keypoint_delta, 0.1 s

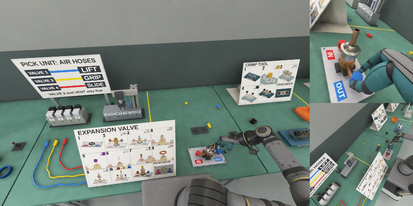R 339 681 308, -28 91 -30, -74 0 67, 9, tips 13 24 105, 13 55 105, 6 37 57. Base. Camera 738, 0 72 69, 100 0 0

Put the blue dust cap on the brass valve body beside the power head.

R500502500493501507507501494t500504499i500496499m500500500 B500500500
